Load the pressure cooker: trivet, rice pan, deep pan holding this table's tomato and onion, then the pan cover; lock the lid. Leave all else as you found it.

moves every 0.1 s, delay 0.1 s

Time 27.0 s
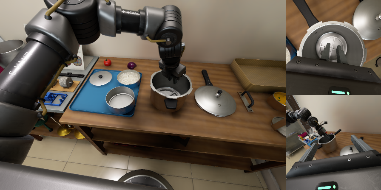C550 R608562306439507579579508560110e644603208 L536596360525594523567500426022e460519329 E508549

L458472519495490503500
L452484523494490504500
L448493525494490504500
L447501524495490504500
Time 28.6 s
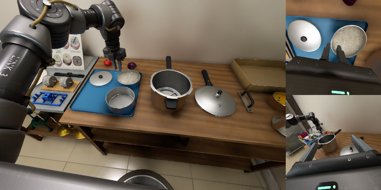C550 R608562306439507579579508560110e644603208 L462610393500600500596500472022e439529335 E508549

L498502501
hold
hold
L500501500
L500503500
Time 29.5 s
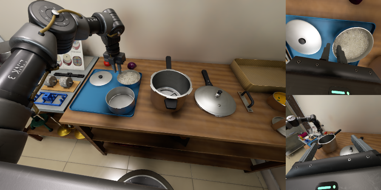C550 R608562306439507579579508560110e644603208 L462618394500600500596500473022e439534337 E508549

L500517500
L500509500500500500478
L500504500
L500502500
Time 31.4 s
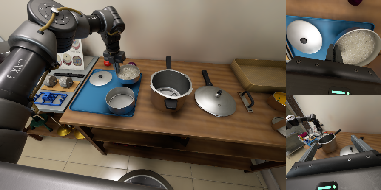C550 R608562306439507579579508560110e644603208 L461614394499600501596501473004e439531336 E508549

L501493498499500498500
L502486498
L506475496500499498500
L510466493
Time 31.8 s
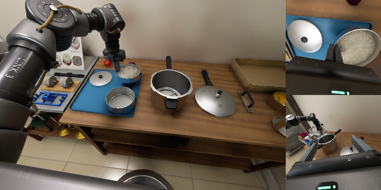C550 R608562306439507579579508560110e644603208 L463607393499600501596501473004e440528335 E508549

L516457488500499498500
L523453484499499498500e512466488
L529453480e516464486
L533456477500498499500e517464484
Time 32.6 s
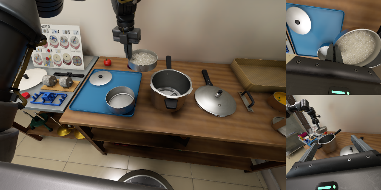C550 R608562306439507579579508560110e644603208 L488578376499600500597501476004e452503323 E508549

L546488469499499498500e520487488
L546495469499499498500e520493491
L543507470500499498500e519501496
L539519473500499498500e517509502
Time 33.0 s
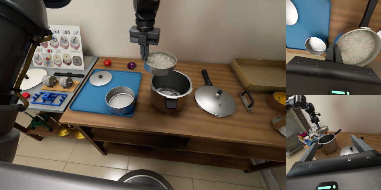C550 R608562306439507579579508560110e644603208 L507577364499600500598501478004e461501319 E508549

L530530479499499498500e513516508
L522537485499499498500
L513542491
L507542495500500499500
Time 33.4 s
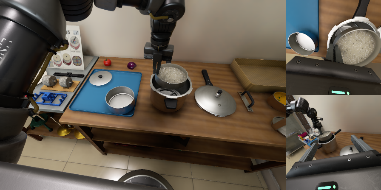C550 R608562306439507579579508560110e644603208 L517592357499600500598501480004e466509323 E508549

L502540498500500500500
L501538499
L500535500500500500500
L500530500
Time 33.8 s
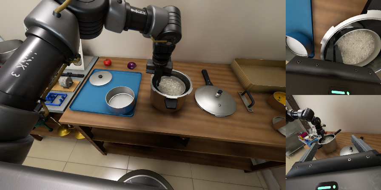C550 R608562306439507579579508560110e644603208 L518610356496600500598504480004e468520327 E508549

L500523499
L500516499
L500508500
L500503500
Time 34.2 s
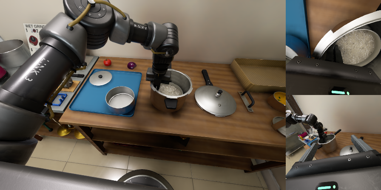C550 R608562306439507579579508560110e644603208 L518618356496600501598504480004e469526329 E508549

L500499500500500499500
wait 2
L499500499500500502509
L499500499501500505500
L498502500501500508500
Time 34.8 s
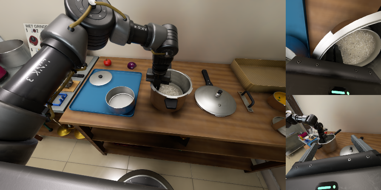C550 R608562306439507579579508560110e645603208 L518618356495600501598505480004e471526328 E508549

L498502500502500510500
L498502500502500510509
L498504500502500510510
L499504500501500507505
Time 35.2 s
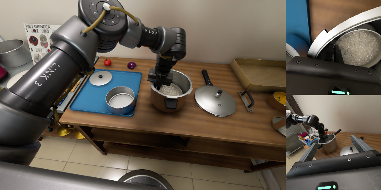C550 R608562306439507579579508560110e644603208 L517619357482598503596518481015e480527324 E508549

L500502499
L500501499
L501497499
L501488499
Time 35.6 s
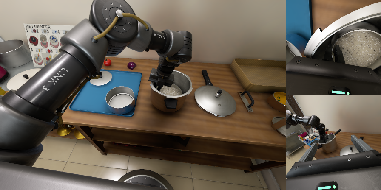C550 R608562306439507579579508560110e644603208 L517619357479598503596521481012e482527323 E508549

L502478499
L502468499501501500500
L502459500502501499500
L500452503503502498500
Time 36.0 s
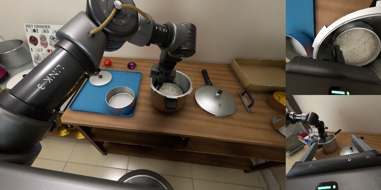C550 R608562306439507579579508560110e644603208 L518608356480598505596521480012e482519320 E508549

L498447506505503496540
L494447511507504495540
L490450517509505494540
L484457526510506493537e464468496
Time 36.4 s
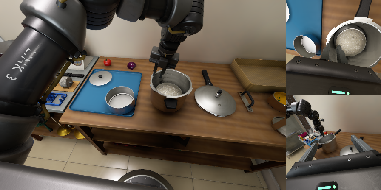C550 R608562306439507579579508560110e644603208 L517587360486598514596517477037e473504317 E508549

L479467533511507492500
L473480540511507492500
L470493544511506492500
L469505546511506493500
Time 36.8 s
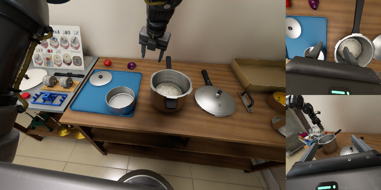C550 R608562306439507579579508560110e644603208 L506575377500595532595510469067e455498319 E508549

L470513547511506493500
L472520545511506492500
L472525544511506492500
L474529542511506492500
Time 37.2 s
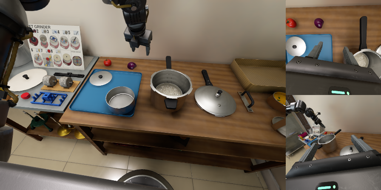C550 R608562306439507579579508560110e644603208 L495581394512589544593506463067e437506326 E508549

L475532542511507492500
L477534541511507492500
L479535539511506492500e466546513
L482538537512506492500e467555512
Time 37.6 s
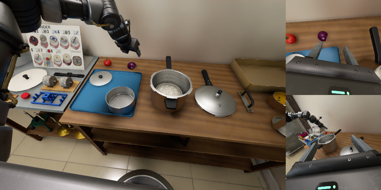C550 R608562306439507579579508560110e644603208 L485594411526579555589502455067e422522332 E508549

L484539535511506493500e475555510
L488537530510505494500e484547506
L493531523509505494500e492539505
L497523515506504496500
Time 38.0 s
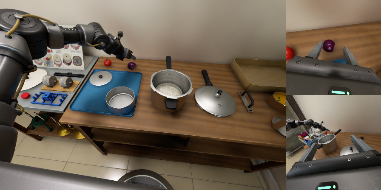C550 R608562306439507579579508560110e644603208 L479611426539566564585501447067e415542335 E508549

L499514509504502497500
L501507504
hold
hold
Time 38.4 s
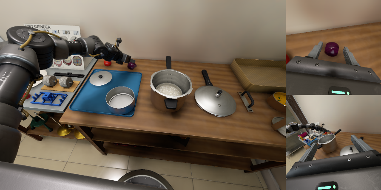C550 R608562306439507579579508560110e644603208 L478615428542563566584500446067e415547336 E508549

hold
hold
L502503501
L503508502500500500503
L505517504
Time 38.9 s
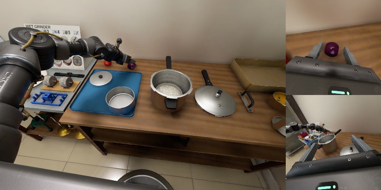C550 R608562306439507579579508560110e644603208 L479617429542563566584500446067e416548336 E508549

L505523506
L506523508
L505521507
L504514504
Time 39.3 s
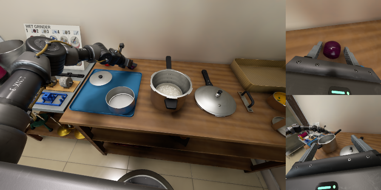C550 R608562306439507579579508560110e644603208 L481627432542563566584500446070e422556337 E508549

L501508503
hold
hold
hold
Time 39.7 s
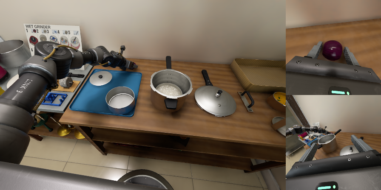C550 R608562306439507579579508560110e644603208 L482628432542563566584500446070e423558337 E508549

L500500500500500500497
hold
hold
L500500499500500500497
hold
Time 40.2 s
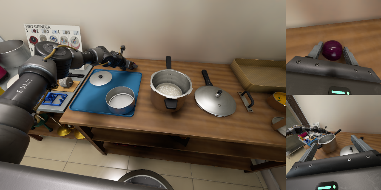C550 R608562306439507579579508560110e644603208 L482628432542563566584500446064e423558337 E508549

L500499500500500500497
hold
L500500500500500500497
hold
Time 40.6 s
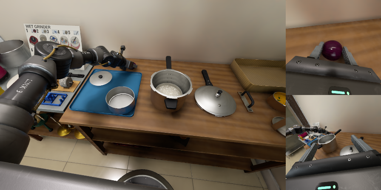C550 R608562306439507579579508560110e644603208 L482628432542563566584500446058e423558337 E508549

L500500500500500500497
hold
L500500500500500500497
hold
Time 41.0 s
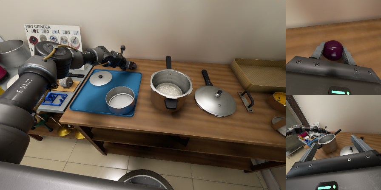C550 R608562306439507579579508560110e644603208 L482628432542563566584500446053e423558337 E508549

hold
L500498500500500500497
L500493500
L500486500
L499479500
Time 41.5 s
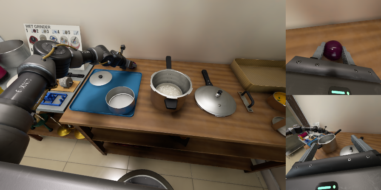C550 R608562306439507579579508560110e644603208 L482626432542563566584500446052e423556337 E508549

L500478499
L500482499
L500490500
hold
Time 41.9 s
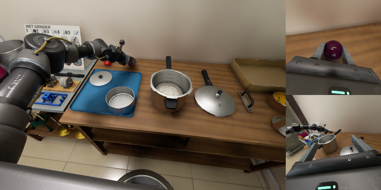C550 R608562306439507579579508560110e644603208 L482618432542563566584500446052e421551337 E508549

hold
hold
L499493496
L499485491499499501500
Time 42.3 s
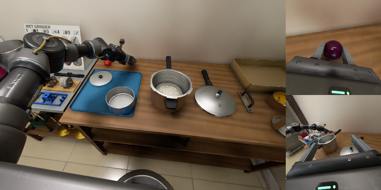C550 R608562306439507579579508560110e644603208 L482617432542563566584500446052e420550337 E508549

L498474482498498501500
L498466472497497501500e482464493
L496461463496497502500e478456488
L496462457496497502500
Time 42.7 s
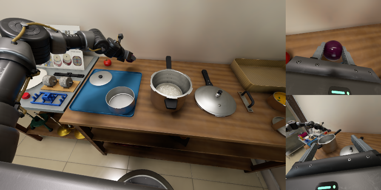C550 R608562306439507579579508560110e644603208 L480602419538567564586500449052e413536334 E508549

L496465454496496502500
L496468452496496502500
L496471450496497502500
L496474448496497502500e489467483
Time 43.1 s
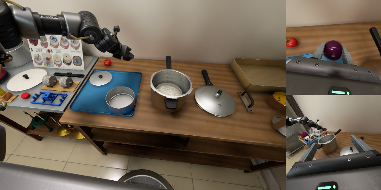C550 R608562306439507579579508560110e644603208 L479591401533570563589500454052e405522327 E508549

L495478447495496502500e492468483
L495482445495496502500e495471484
L495490444495496502500e497475486
L495499444496496502500e502478489
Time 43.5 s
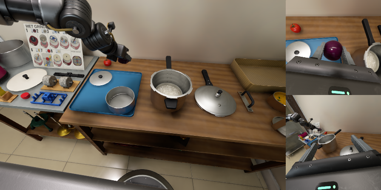C550 R608562306439507579579508560110e644603208 L477583378528574561591499459052e402510321 E508549

L496512447496497502500e507486495
L496525453495497502500e513493501
L497538462495496502500e519504510
L497548471496496502500e524516518
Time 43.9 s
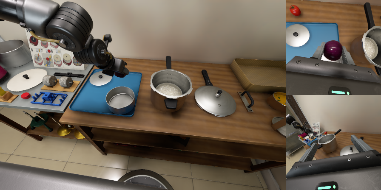C550 R608562306439507579579508560110e644603208 L475595357522579557593500464052e406507321 E508549

L498553482496497502500e523527522
L498553490496497502500e519533522
L499547496e514534518
L499540498
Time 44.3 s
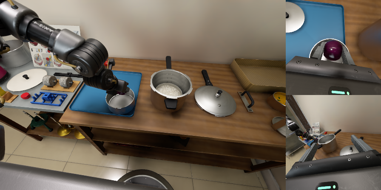C550 R608562306439507579579508560110e644603208 L475616353519581555595500467052e414519329 E508549

L499530498
L499522499
L500513500500500500500
L500507500500500500511
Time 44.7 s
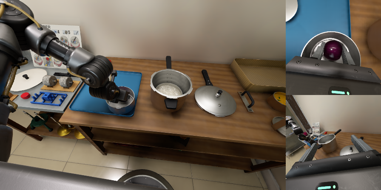C550 R608562306439507579579508560110e644603208 L475624353519582555595500467052e415529333 E508549

hold
hold
hold
hold
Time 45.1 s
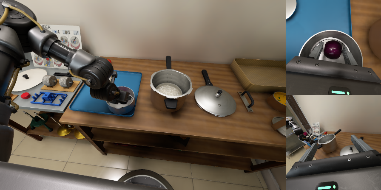C550 R608562306439507579579508560110e644603208 L475625353519581555595500467063e415530333 E508549

hold
L500495500
L500490500
L500480500
L500470500500499500500
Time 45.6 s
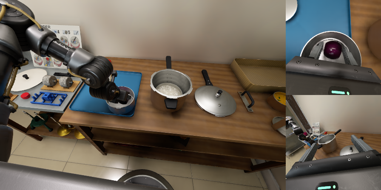C550 R608562306439507579579508560110e644603208 L475622353519582555594500467063e415526332 E508549

L499460502501498500500e500463487
L498453504502497500504e498459483
L495449509503497500500e492460479
L491448515504496499500e485465476
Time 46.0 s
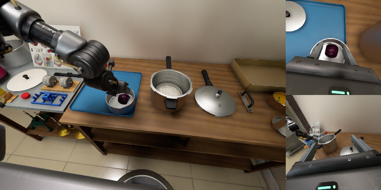C550 R608562306439507579579508560110e644603208 L473602355517580558596501471067e413510325 E508549

L487451524504495499500
L483457531504495499500
L479467539505495499500
L475477545505495500500
